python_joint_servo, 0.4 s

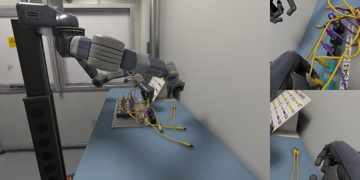R joints 67 82 -105 80 -46 31 131, 568 -262 161, 16 33 -93, 80 51 31, 10, tips 18 29 107, 18 65 108, 6 43 74, -10 40 66, -22 39 59. L joints 4 36 -48 78 37 -61 -26, 512 -84 64, 15 -3 -99, -40 91 -8, 0, tips 14 -36 123, 16 -58 125, 7 -45 63, -10 -43 56, -22 -42 51. Torso joints 669. Base. Camera 100 -929 405, 34 90 -26, 93 -36 -1
right.servo_j([1.171, 1.437, -1.827, 1.400, -0.796, 0.544, 2.290])
right.gripper.move(0.010)
right.move_thumb(0.018, 0.029, 0.107)
right.move_index(0.018, 0.065, 0.108)
right.move_middle(0.006, 0.043, 0.074)
right.move_ring(-0.010, 0.040, 0.066)
right.move_little(-0.022, 0.039, 0.059)
left.servo_j([0.073, 0.629, -0.831, 1.356, 0.650, -1.071, -0.461])
left.gripper.move(0.000)
left.move_thumb(0.014, -0.036, 0.123)
left.move_index(0.016, -0.058, 0.125)
left.move_middle(0.007, -0.045, 0.063)
left.move_ring(-0.010, -0.043, 0.056)
left.move_little(-0.022, -0.042, 0.051)
torso.move(0.669)
base.move(0.000, 0.000, 0.000)

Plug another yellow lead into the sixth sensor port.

right.servo_j([1.169, 1.437, -1.826, 1.397, -0.795, 0.546, 2.290])
right.move_thumb(0.018, 0.030, 0.107)
right.move_middle(0.006, 0.044, 0.074)
right.move_little(-0.021, 0.039, 0.060)
left.servo_j([0.070, 0.624, -0.834, 1.338, 0.650, -1.062, -0.467])
left.move_thumb(0.018, -0.060, 0.114)
left.move_index(0.021, -0.034, 0.114)
left.move_ring(-0.010, -0.043, 0.055)
